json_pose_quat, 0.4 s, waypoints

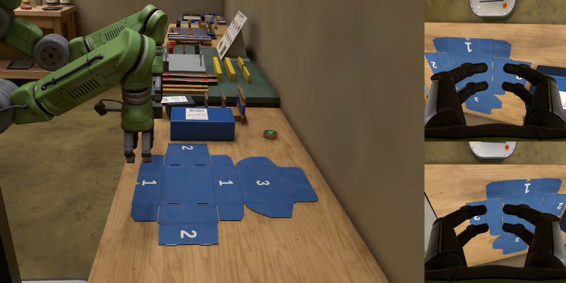R 420 -153 195, 0 21 -98, 0 98 21, 24, tips 18 -20 130, 18 20 131, -18 20 131, -18 -20 130. L 422 201 195, 0 -21 -98, 0 98 -21, 24, tips 18 20 131, 18 -20 131, -18 -20 131, -18 20 131. Base. Camera 517 -962 603, 8 90 -42, 100 -7 4
{"right": {"position": [0.420, -0.153, 0.195], "rotation": [0.002, 0.001, 0.995, 0.104], "gripper": 0.024, "thumb": [0.018, -0.020, 0.130], "index": [0.018, 0.020, 0.131], "middle": [-0.018, 0.020, 0.131], "ring": [-0.018, -0.020, 0.130]}, "left": {"position": [0.422, 0.201, 0.195], "rotation": [0.001, -0.002, -0.995, 0.104], "gripper": 0.024, "thumb": [0.018, 0.020, 0.131], "index": [0.018, -0.020, 0.131], "middle": [-0.018, -0.020, 0.131], "ring": [-0.018, 0.020, 0.131]}, "base": [0.000, 0.000, 0.000]}

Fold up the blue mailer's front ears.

{"right": {"position": [0.420, -0.152, 0.100], "thumb": [0.018, -0.021, 0.130], "ring": [-0.018, -0.020, 0.131]}, "left": {"position": [0.422, 0.201, 0.100], "rotation": [0.000, -0.002, -0.995, 0.104]}}
